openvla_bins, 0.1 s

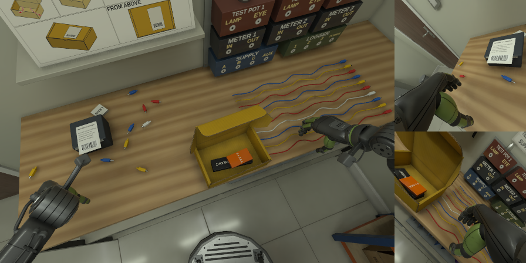R 376 31 662, 3 43 90, -52 -77 38, 57, tips 15 10 124, 21 83 125, 4 83 125, -12 84 122, -28 86 109. L -368 188 589, 1 43 90, 95 29 -15, 78, tips 15 0 125, 21 -94 125, 4 -93 125, -12 -94 122, -28 -95 107. Base. Camera 1539, -1 -43 -90

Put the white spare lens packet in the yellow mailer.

128 128 128 128 128 128 152 128 128 128 128 128 128 128 128 128 128 128 128 128 128 128 128 128 127 128 128 128 209 128 128 128 128 128 128 128 128 128 128 128 128 128 128 128 129 129 127
